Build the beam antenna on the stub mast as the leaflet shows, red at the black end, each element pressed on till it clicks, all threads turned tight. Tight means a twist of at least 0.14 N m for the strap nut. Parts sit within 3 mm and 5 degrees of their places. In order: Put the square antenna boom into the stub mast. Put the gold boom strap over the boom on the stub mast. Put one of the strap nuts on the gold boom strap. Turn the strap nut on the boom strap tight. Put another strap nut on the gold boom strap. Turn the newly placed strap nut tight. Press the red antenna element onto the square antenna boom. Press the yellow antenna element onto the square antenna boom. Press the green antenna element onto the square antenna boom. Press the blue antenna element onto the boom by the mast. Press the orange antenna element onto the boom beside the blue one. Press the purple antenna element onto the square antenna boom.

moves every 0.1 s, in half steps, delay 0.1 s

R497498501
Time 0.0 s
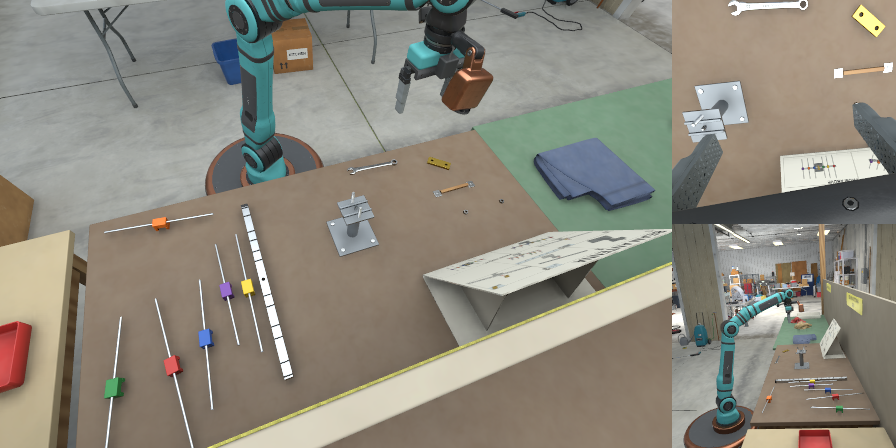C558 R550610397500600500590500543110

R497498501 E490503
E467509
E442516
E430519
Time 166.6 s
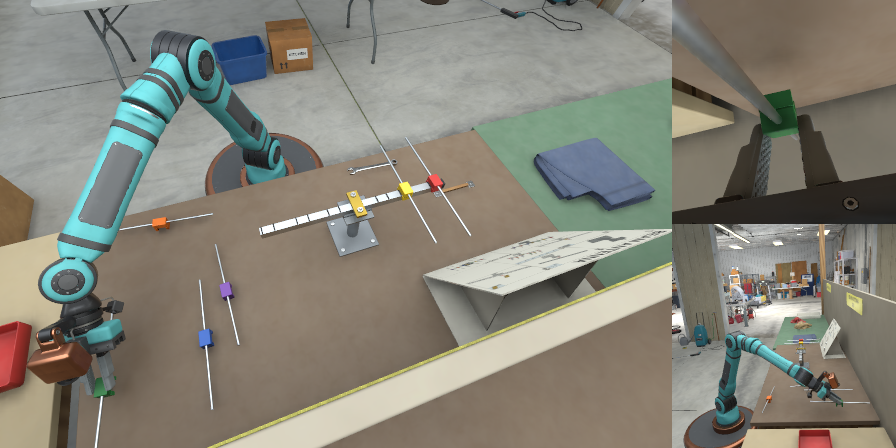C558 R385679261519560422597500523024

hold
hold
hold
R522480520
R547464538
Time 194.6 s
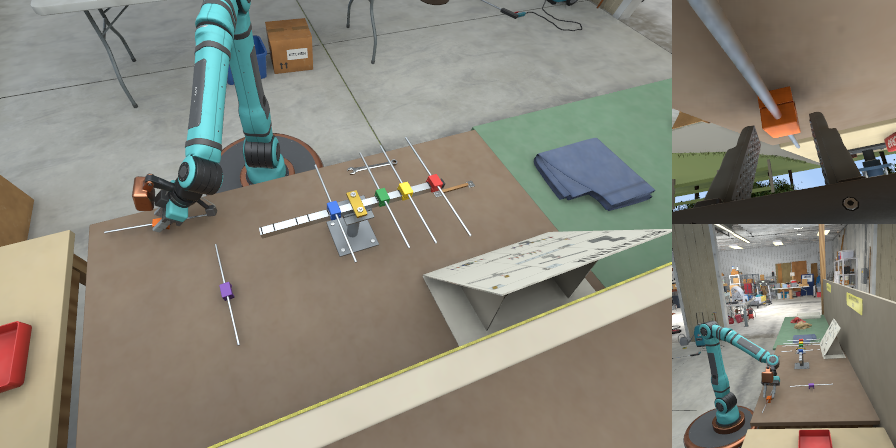C558 R378689366428568484521500402043

R500500502500500500460
R500498502500500500460
R500498502500500500460
R500498502500500500476
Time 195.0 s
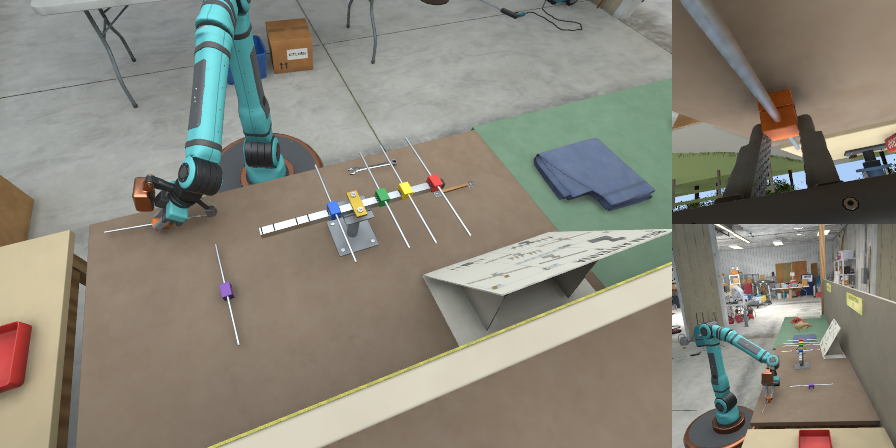C558 R378689366428568484521500402024

R500494502
R502476502
R502454502
R502436502
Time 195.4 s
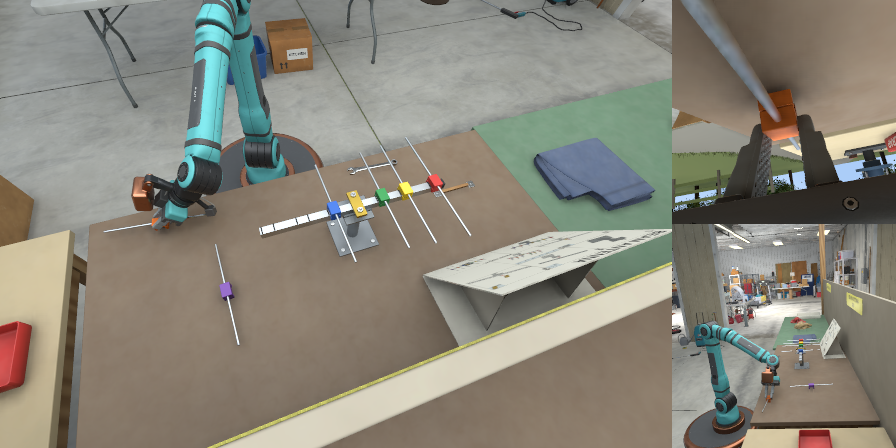C558 R378687366428568484521500402024

R500432502
R500448502
R500468502
hold
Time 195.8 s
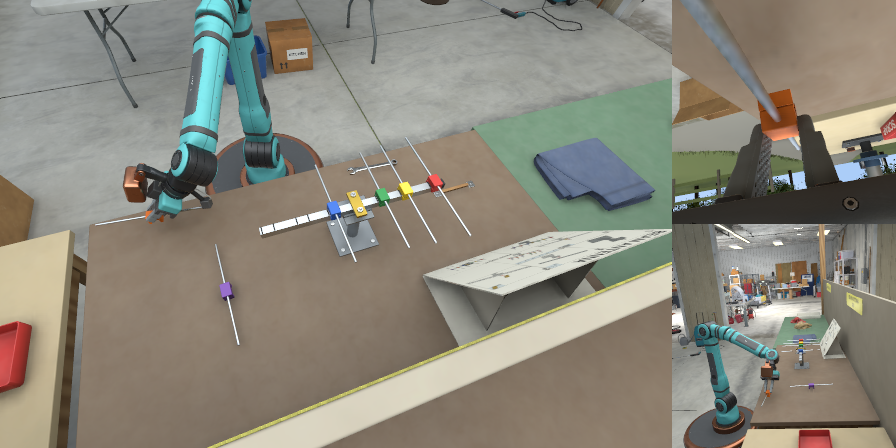C558 R378678366428568484521500402024

hold
hold
hold
R519482498500492502500
R540468494500482500500
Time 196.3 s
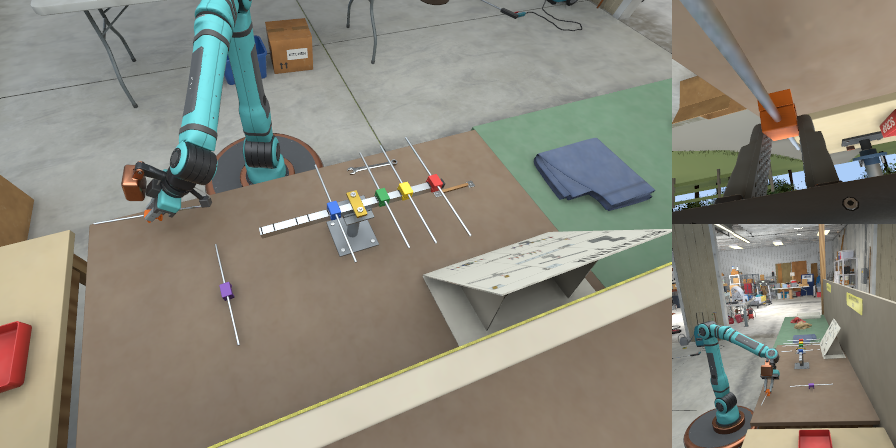C558 R378677366428568484522500402024

R566456488500468500500
R584452486498458500500
R595452482498452499500
R600454481498450499500
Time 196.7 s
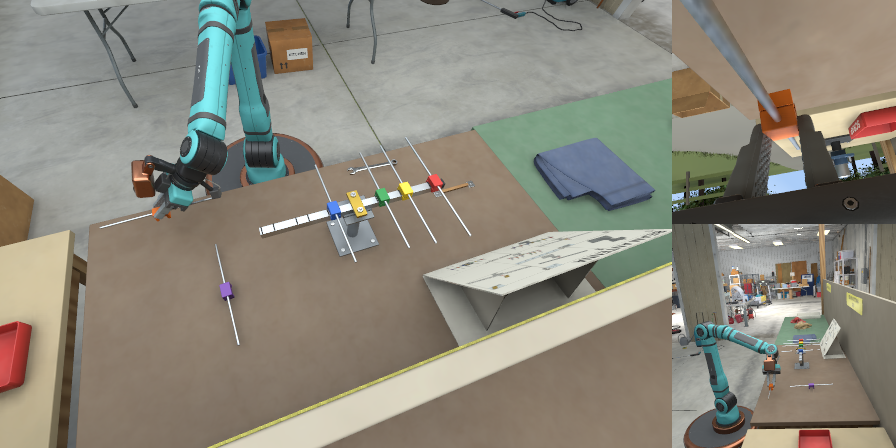C558 R390671364432567470540500409024

R603458480498448499500
R606458479500446500500
R607458479500446500500
R607458481498446499500
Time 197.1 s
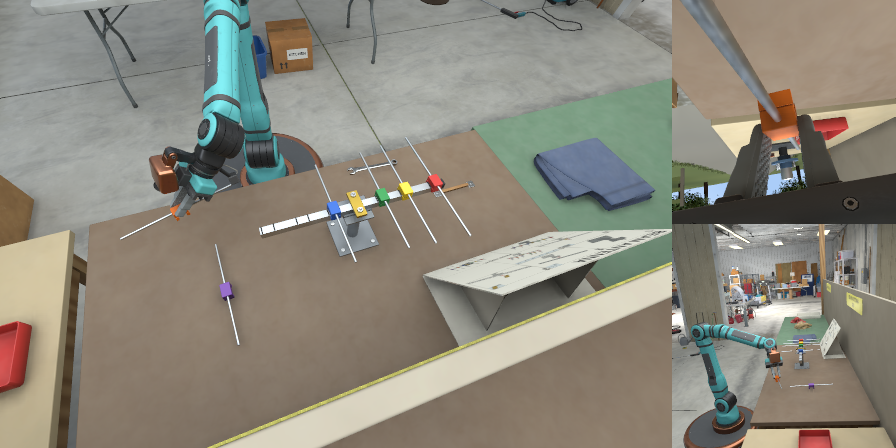C558 R406664360443567453564501423024

R608460480498448499500
R609458482499446499500
R610458482499446499500
R609460483499446498500
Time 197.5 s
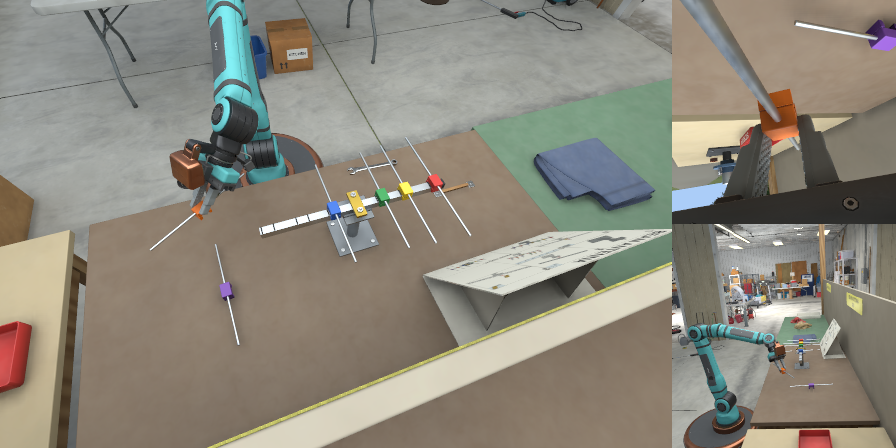C558 R421659358456567440581501441024

R610460484499446498500
R610458483499448498500
R610458485499448498500
R610458484499446498500
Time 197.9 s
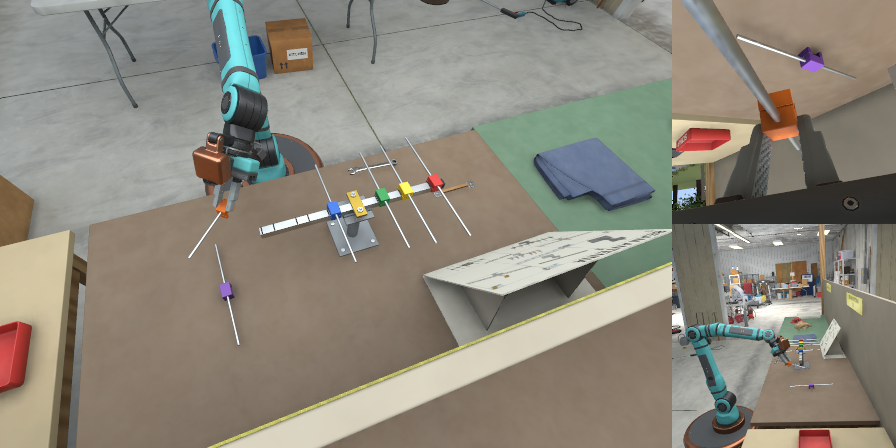C558 R440652354477568430595500470024

R611460486499446498500
R612460487500446498500
R613462487498446498500
R613466488498446500500
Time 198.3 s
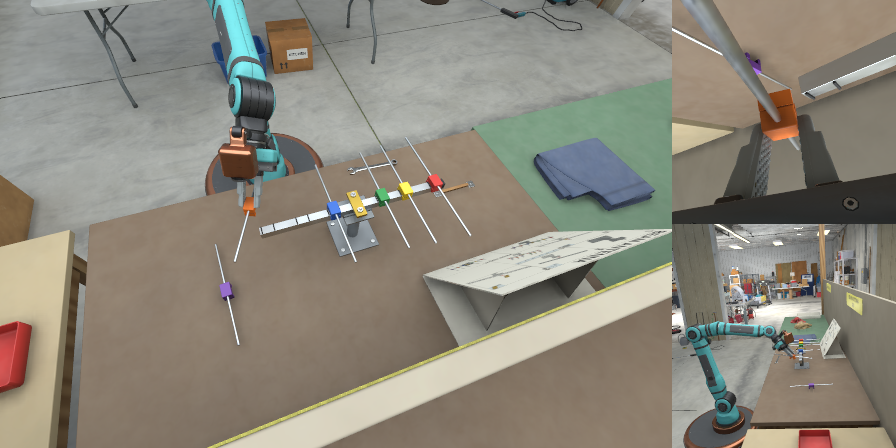C558 R457647352498568427600500498024

R614470488498446498500
R613480488500448498500
R606498489500458498500
R594520490500470498500
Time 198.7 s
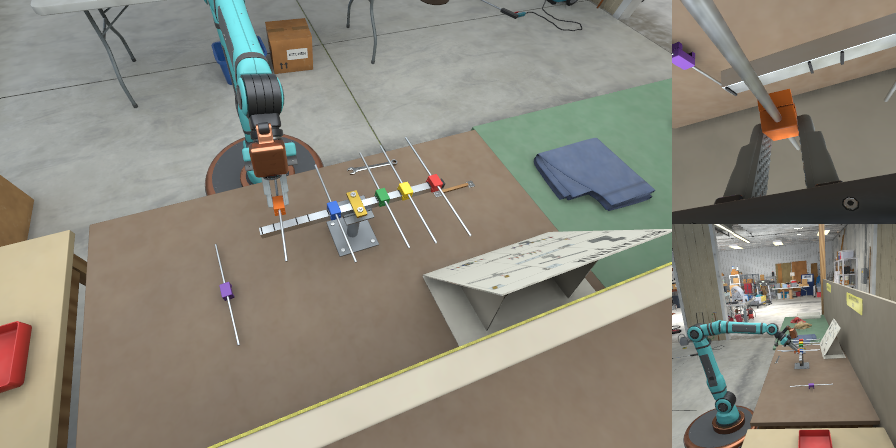C558 R473643350516568428597500522024

R567536495
R540544497
R518534502
R506518502498498499500
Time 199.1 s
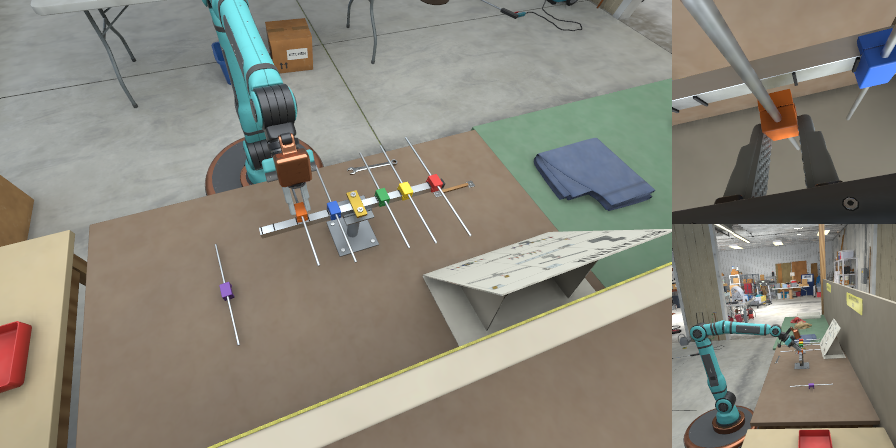C558 R483649349524568430595500532024

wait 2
R499498502500500500500
hold
R499498502
R497502501
R497506501502500501500
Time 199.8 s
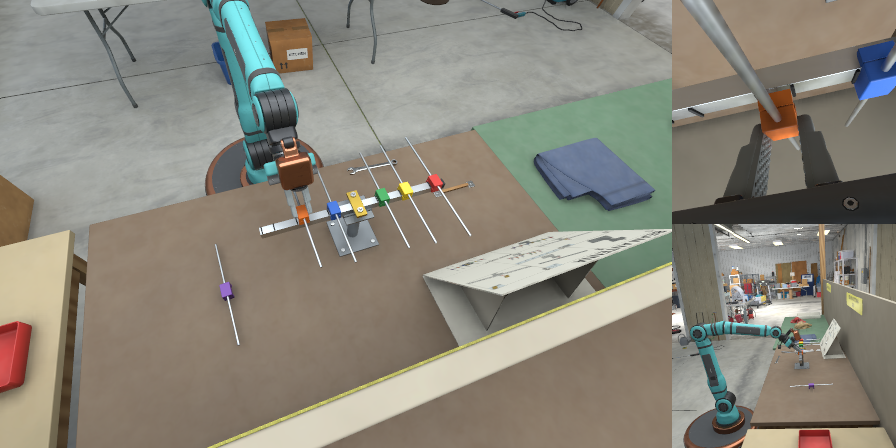C558 R484651349524567430595500532024

R497510501
R499512502
R499512502
R499512502
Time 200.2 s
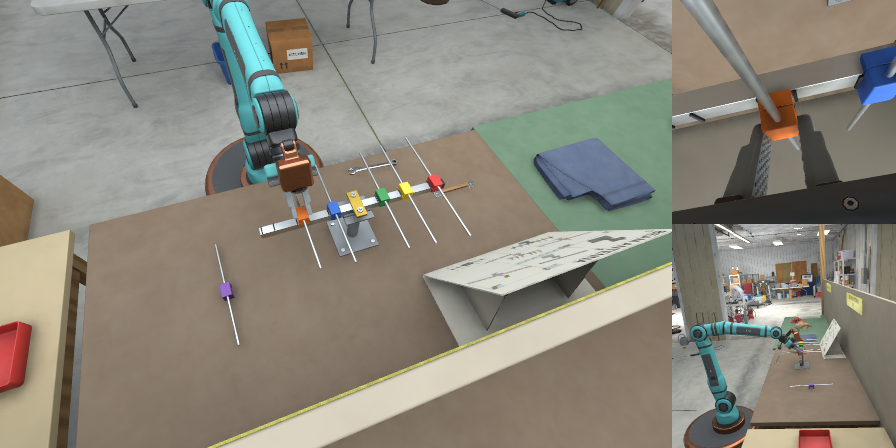C558 R484653349524568431595500532024

R499512502
R499512502
R499512502
R499510502
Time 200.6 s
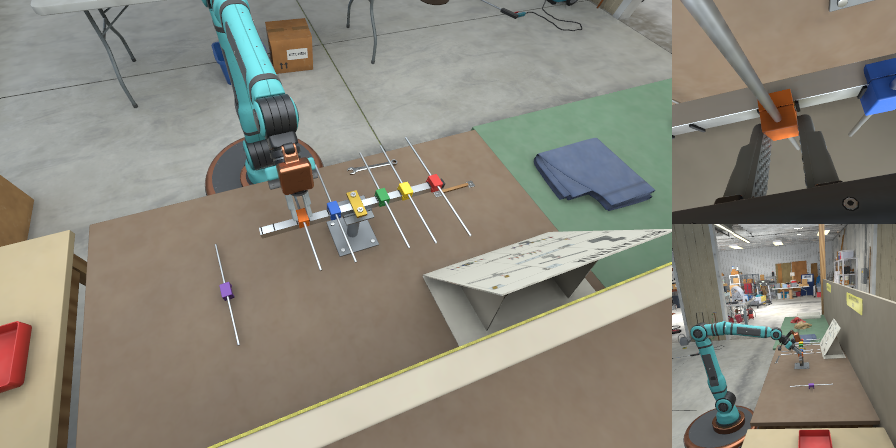C558 R484655349524568431595500532024

R500510500
R500512500
R501516498
R501520498
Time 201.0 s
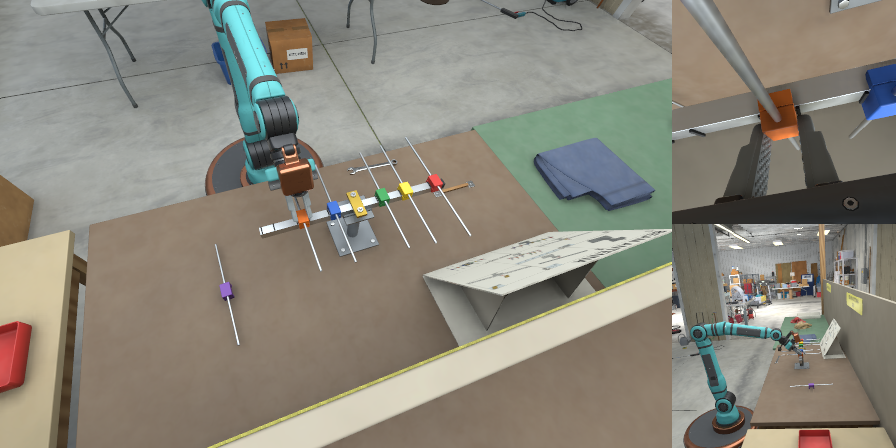C558 R484656349524567430595500532024

R501522496
R501524496
R499498502
hold
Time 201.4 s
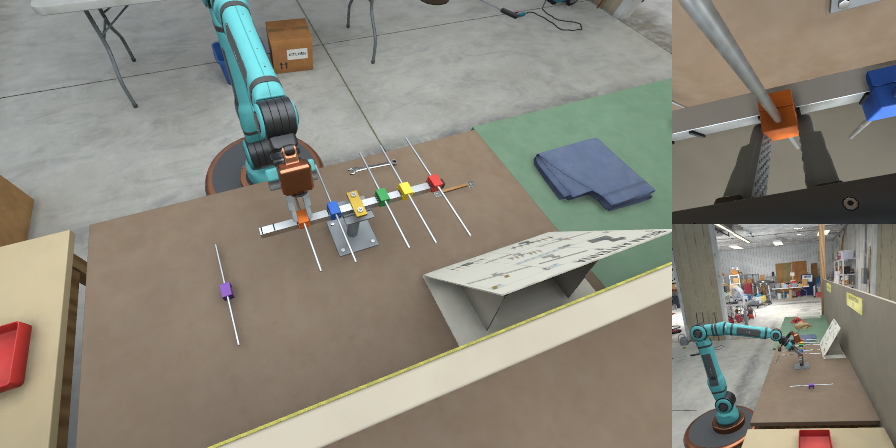C558 R484656349524567430595500533024

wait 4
R499496502
hold
R499494504
hold
hold
R499498502500500500500
hold
hold
hold
R499498502500500500516
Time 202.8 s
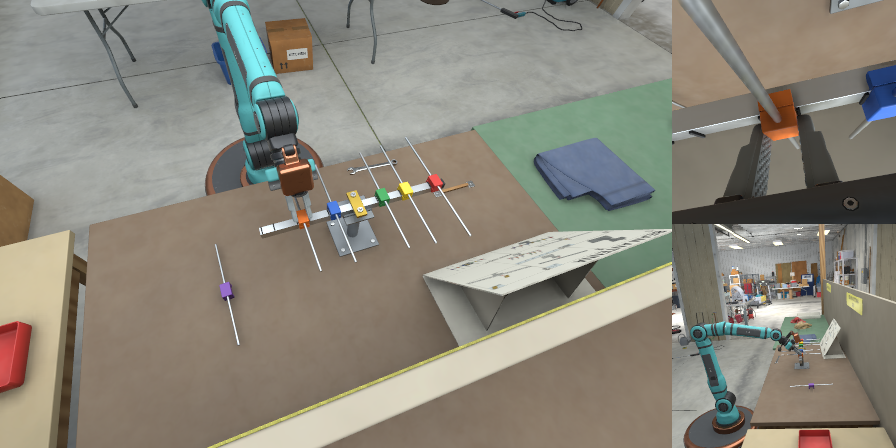C558 R484656349524567430595500533024

hold
hold
hold
R499490502
R499474502502500501500
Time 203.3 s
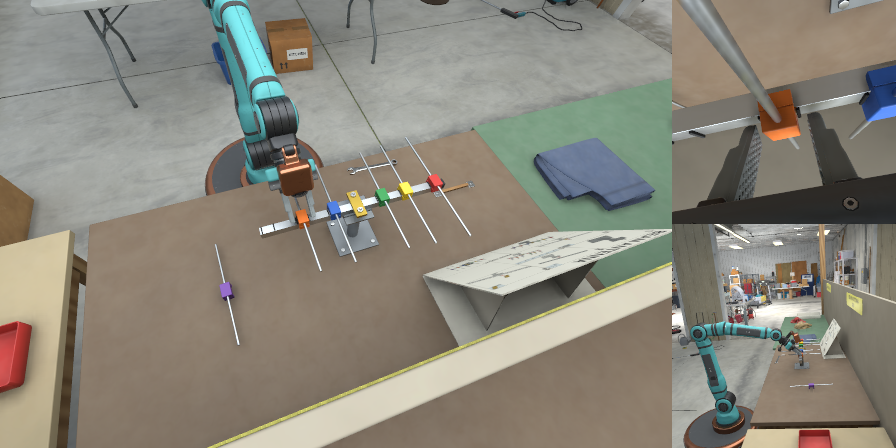C558 R484656349524567430595500533040

R492458499502500501503
R474454489
R448462474498498499500
R416480454
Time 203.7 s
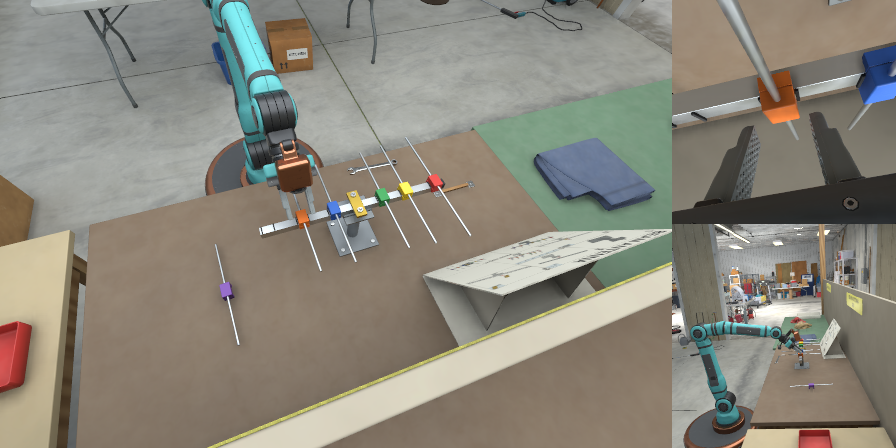C558 R482650348524568431595500533043

R391496441496496499500
R377510434494494498500
R372518431494494498500
R370526431494494500500
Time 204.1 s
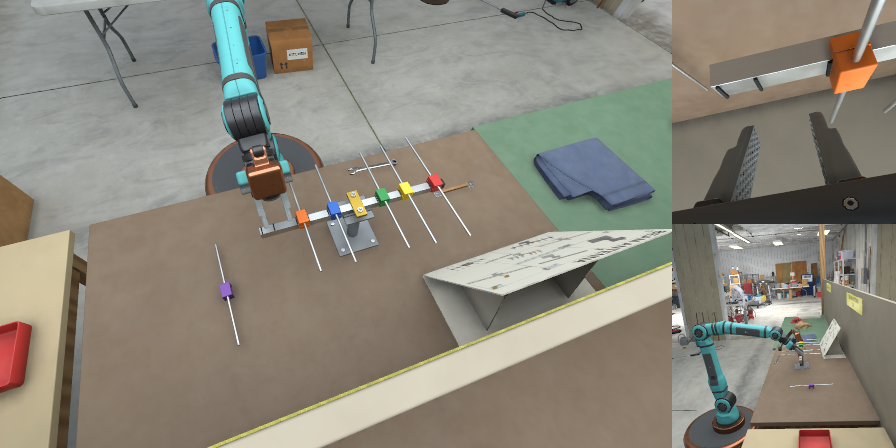C558 R466650339527567430594499535043

R373536430
R379552431
R390570435
R406592438
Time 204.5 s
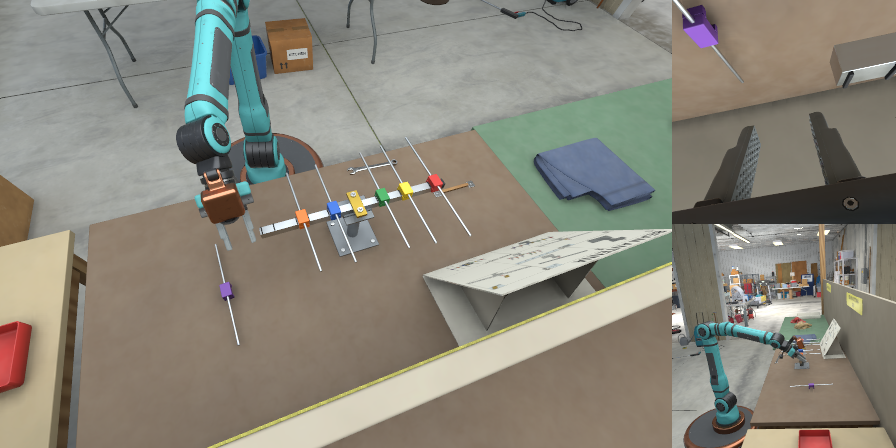C558 R449655329529565430593500538043

R428606449
R453614462
R474606474
R489588485
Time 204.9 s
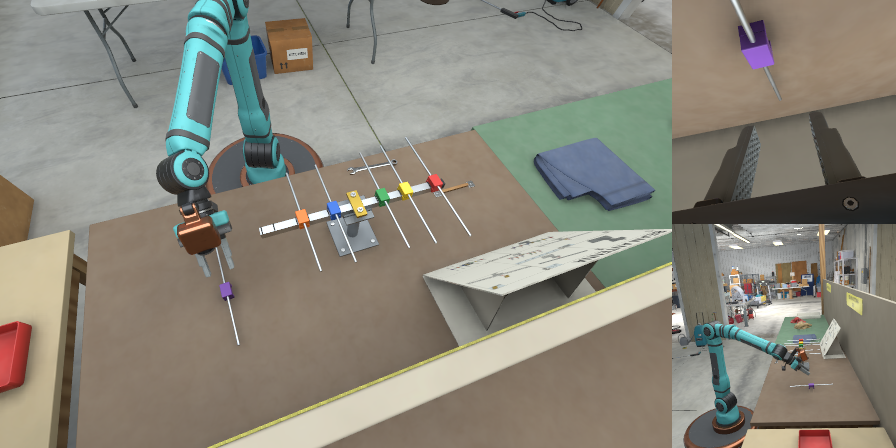C558 R435673319529565429593500538043

R497564490
R501536498
R500516500
hold
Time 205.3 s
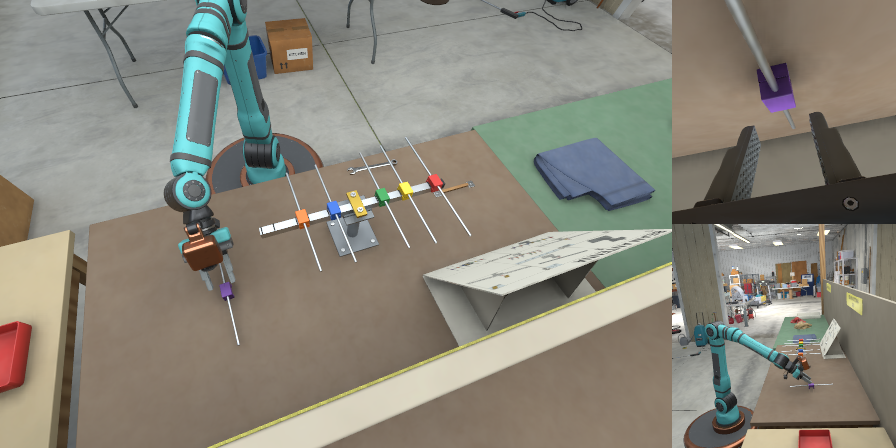C558 R434683317528565429593500537043

hold
hold
hold
R503510497
R507522494
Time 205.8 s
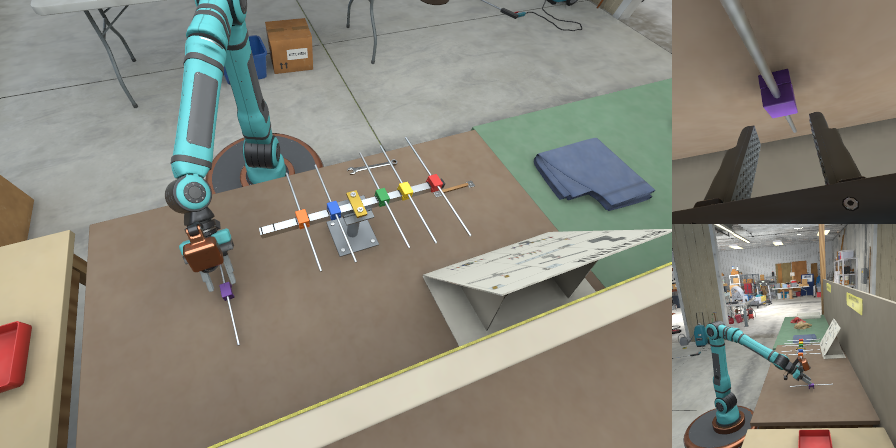C558 R434684317528565429593500537043

R508530490
R507528492
R504518495
hold
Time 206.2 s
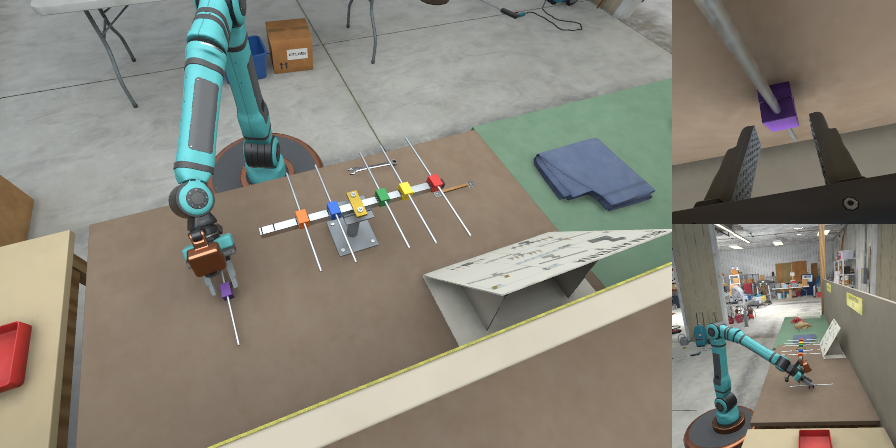C558 R435688316528565429593500537043

hold
R501498503498500499460
R501496503498500499460
R501496503500500500470
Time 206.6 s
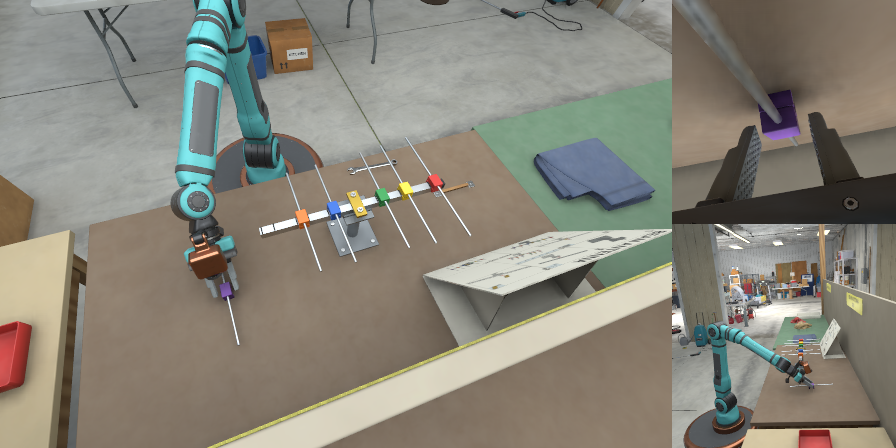C558 R435689316528565429593500537024

hold
R501494503
R501476503
R501454503
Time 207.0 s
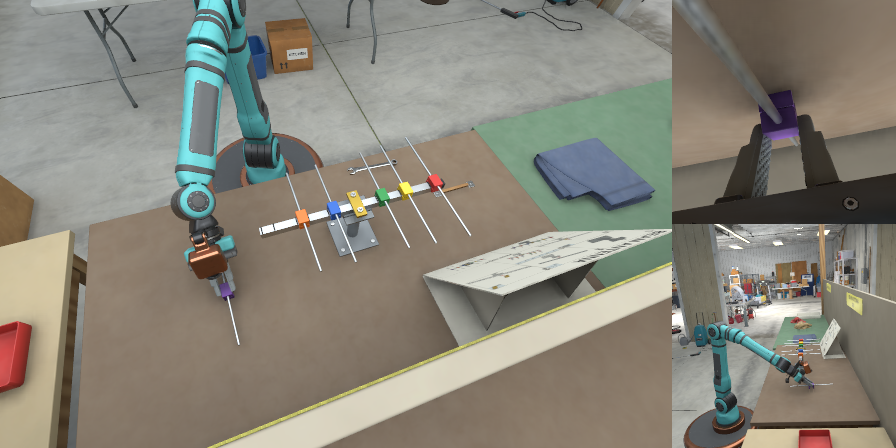C558 R436689316528565429593500537024

R501436503
R499432502
R499446502498500499500
hold
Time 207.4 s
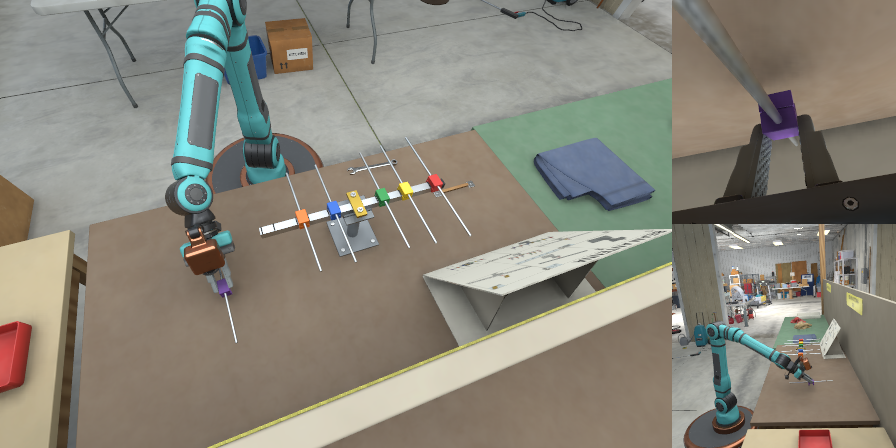C558 R435680316528565429593500537024

hold
hold
hold
R508468507
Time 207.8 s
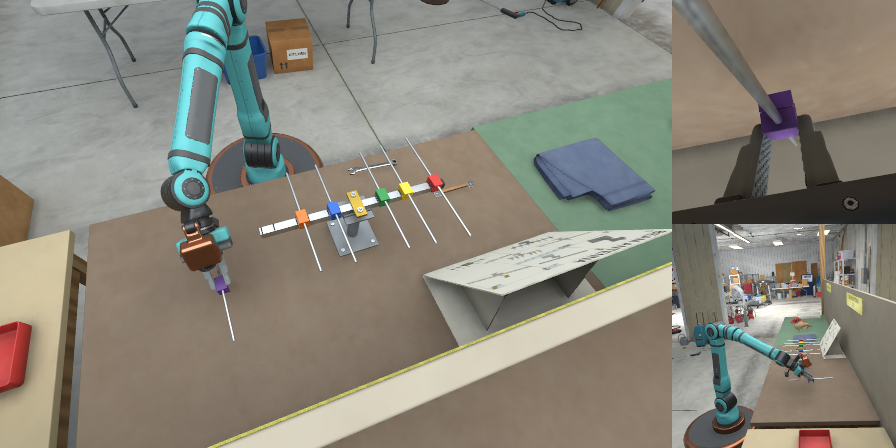C558 R435678316529564429593500537024

R517440517500502500500
R535412536
R552402553500504500500
R568402568500504500500
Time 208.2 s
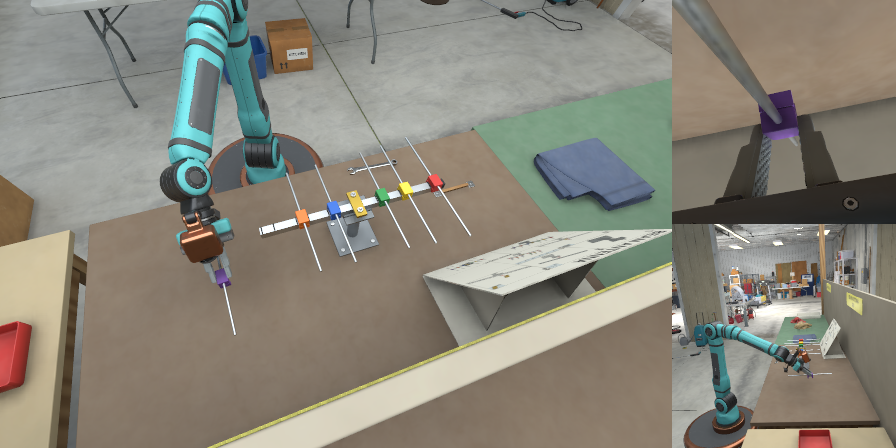C558 R440667319528565429593500536024

R580406576500506500500
R585414581
R586420585500504500500
R583436581500504500500
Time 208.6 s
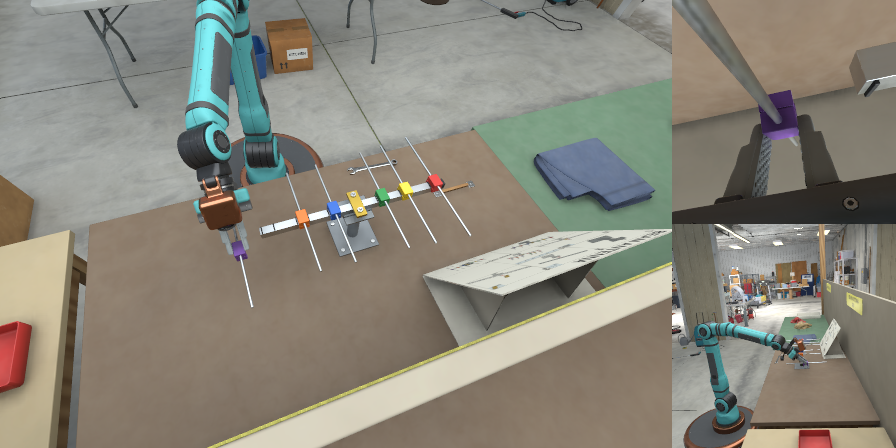C558 R452654331526565428594500534024

R575452575
R557482556
R538506538
R521514520
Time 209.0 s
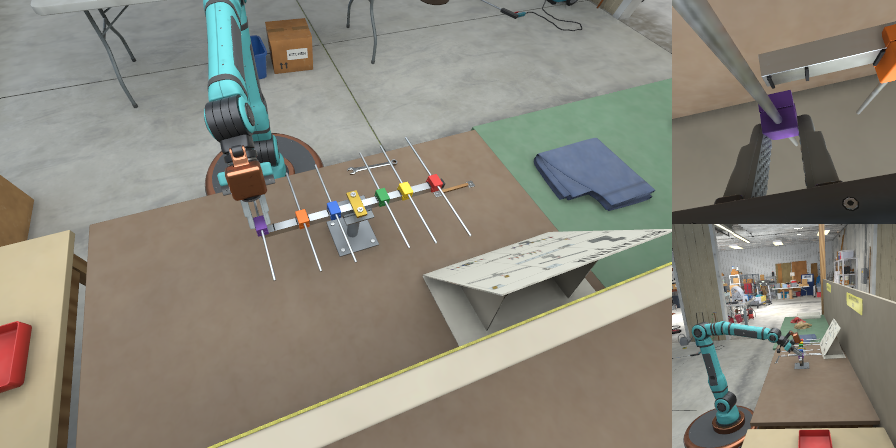C558 R462649341524565428595500532024

R509510510
hold
hold
hold
hold
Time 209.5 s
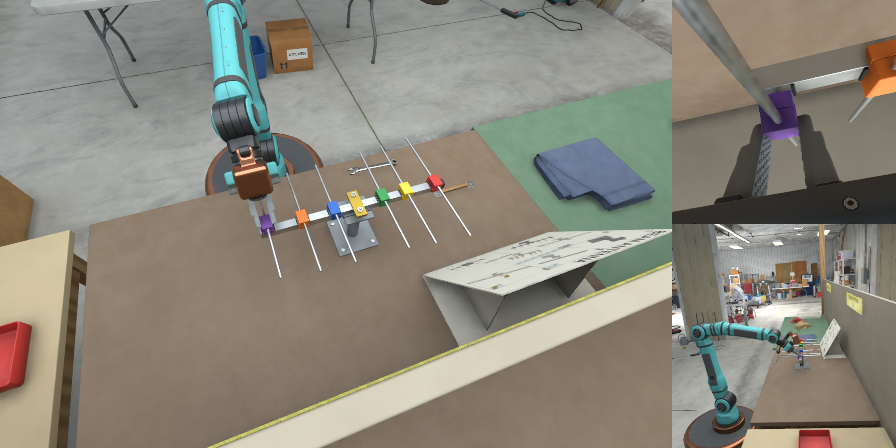C558 R464651342525565428595500532024

R499502504
R499506504
R499510504
R499510502
R499512502
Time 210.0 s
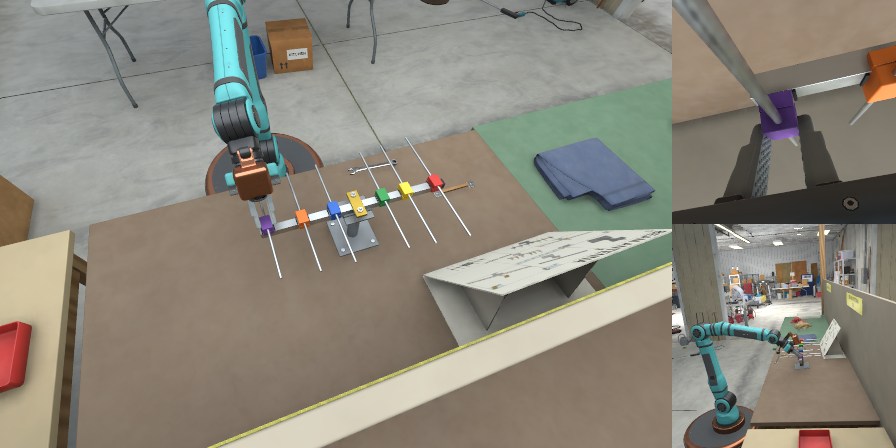C558 R464652342525565428595500532024

R499512502
R499512502
R499512502
R499512502
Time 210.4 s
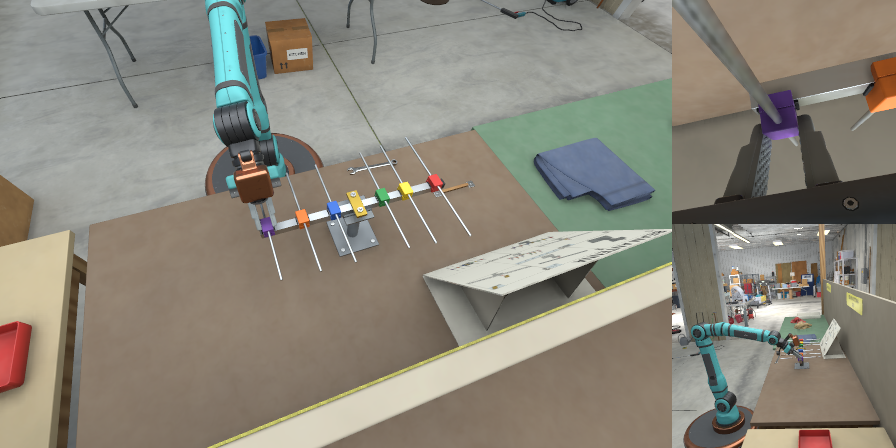C558 R464654342525565428595500532024

R500512500
R500510500
R500512500
R501516498
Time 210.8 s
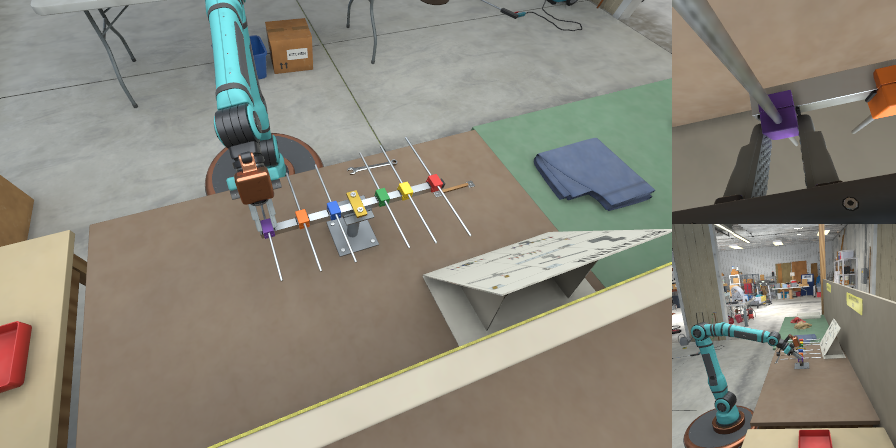C558 R464655342525564427595500532024

R501520498
R501524498
R501524496
R499496502500500500500
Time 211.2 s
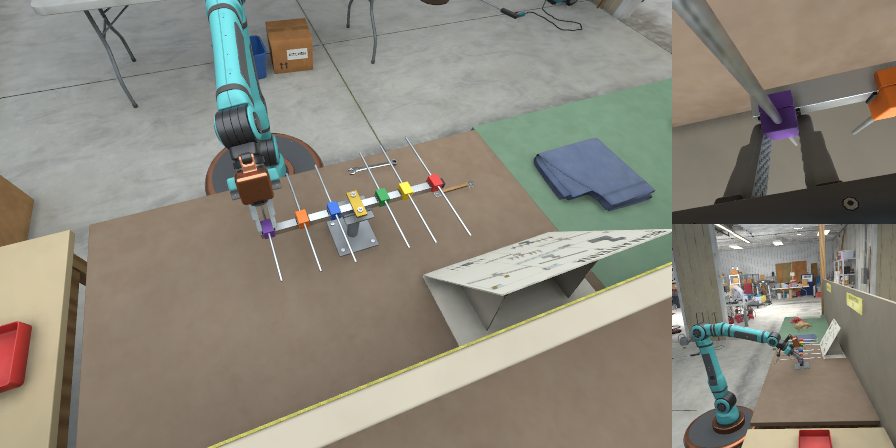C558 R463656342525564427595500532024

hold
hold
R499498502
hold
hold
R499496502502500501500
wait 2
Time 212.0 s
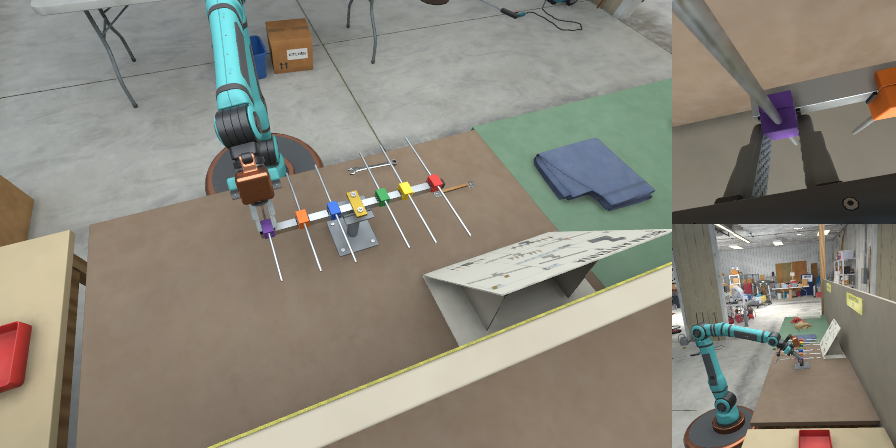C558 R464656342525564427595501532024

R499496504
hold
hold
R499496504503500499516
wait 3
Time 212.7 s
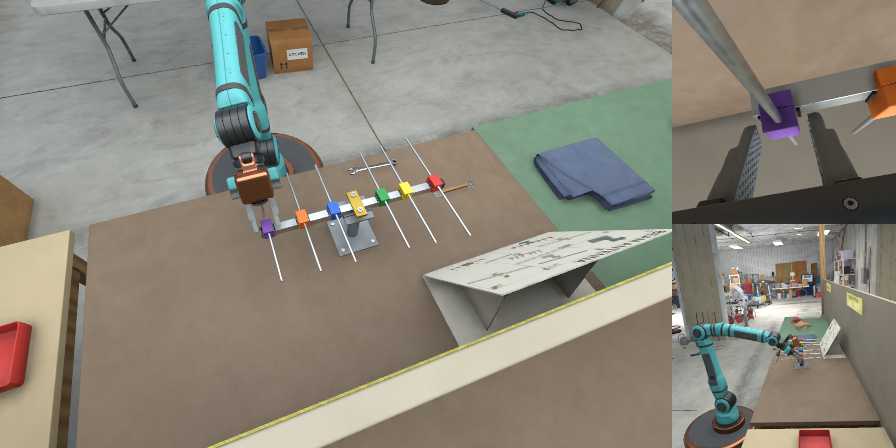C558 R463655342525565428595500532040

R500488500
R499472502
R508456503
R519450506504500501500
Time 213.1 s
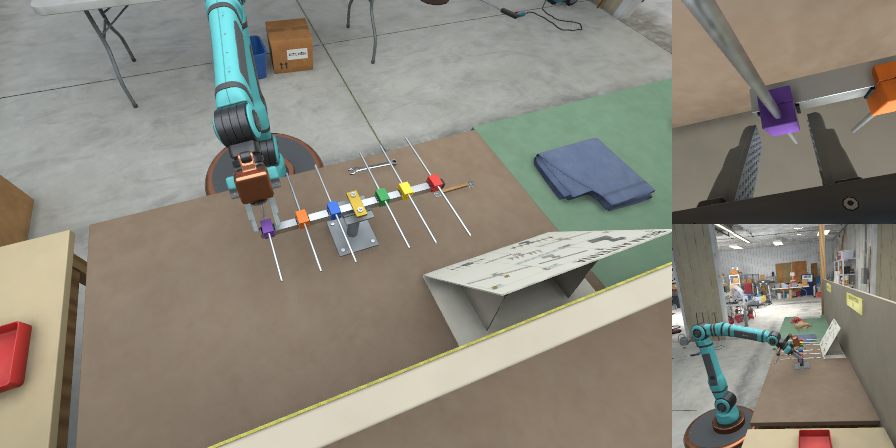C558 R463653342525565428595500532040

R540452512513500505500
R560464516525500508500
R578476520536498512485
R585488523541498516500
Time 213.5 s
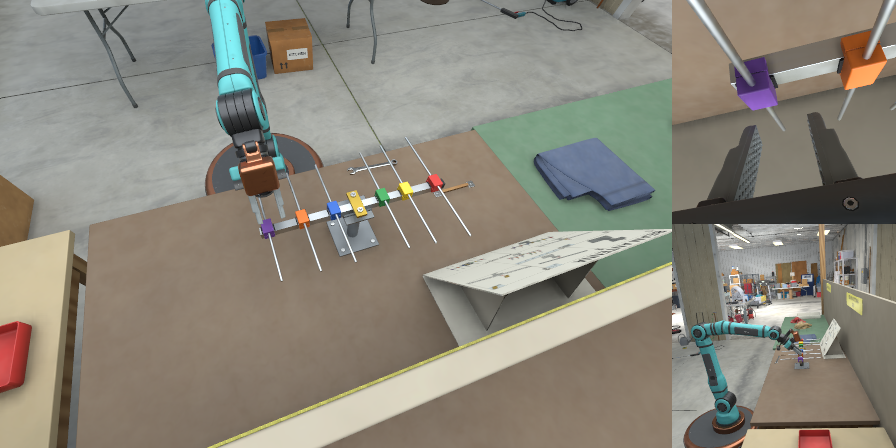C558 R470647344523571434595500532040

R589492524545498517500
R590496527545498516500
R590496527547498516500
R590500527547498517500
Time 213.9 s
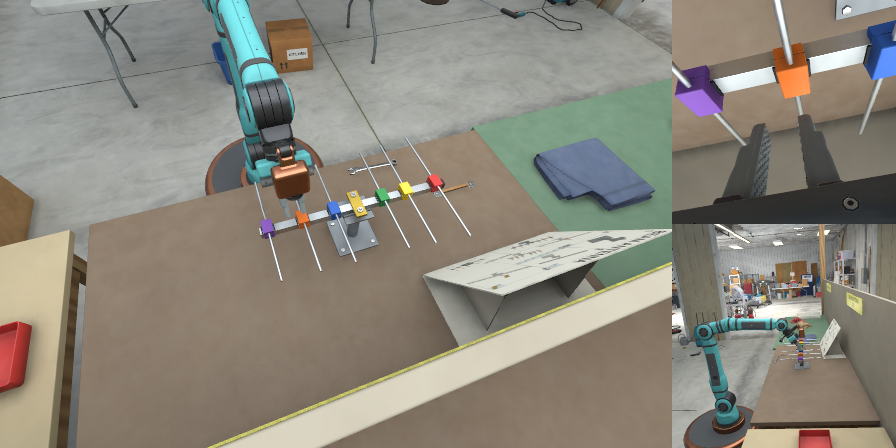C558 R484646347516586453594500533025

R592500528547498517500
R592502528548498515500
R592502529548498515500
R590504528548498515500
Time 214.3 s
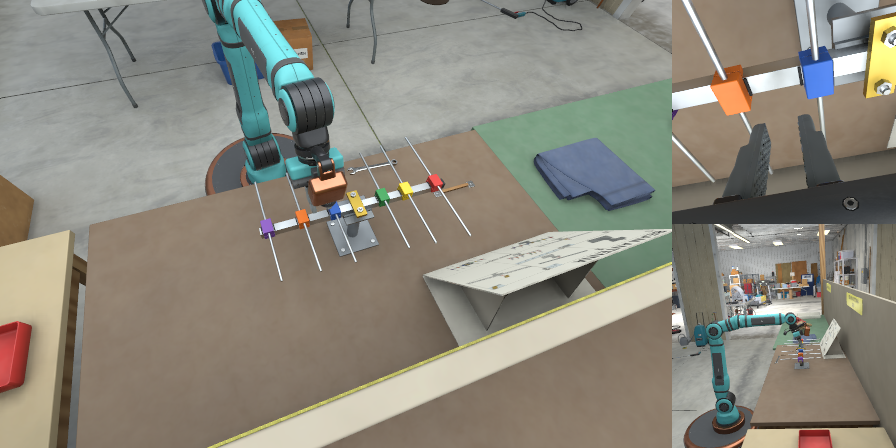C558 R496646351509596473594501534025

R590508526541500515500
R589514524532500512500
R576520519521500508500
R554526515
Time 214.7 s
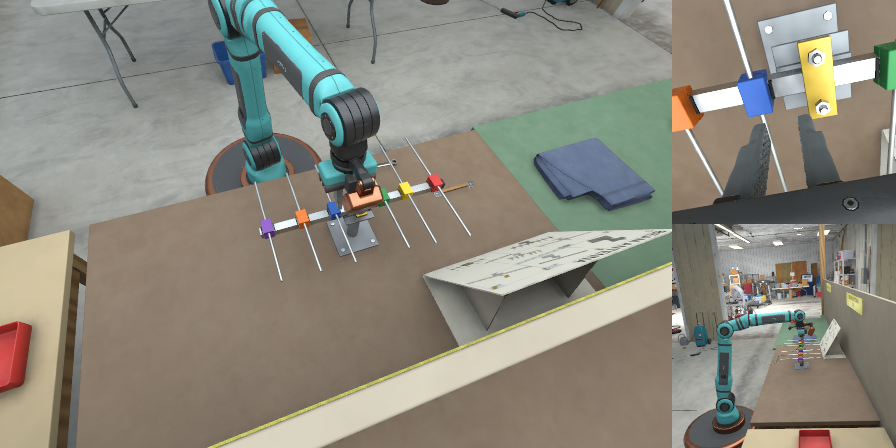C558 R512648355501600497594501534025

R533526510
R515518505
hold
hold
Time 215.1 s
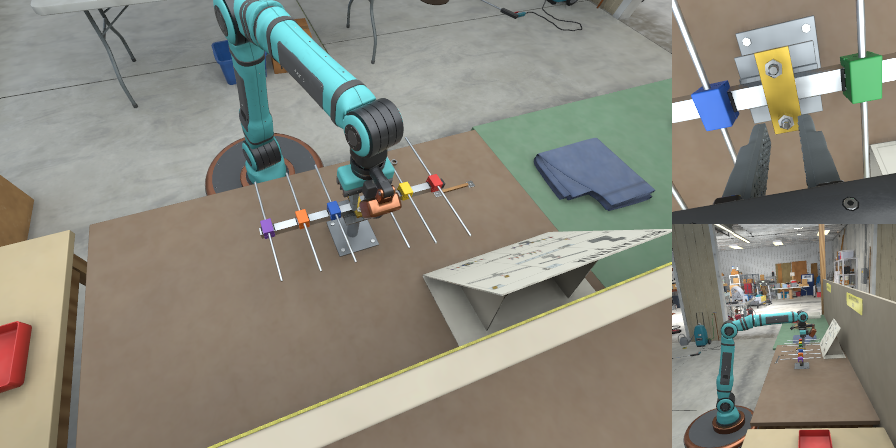C558 R518651356499600500594501535025

hold
R499498502
hold
R499502502
R499512502500498500500
R497518501
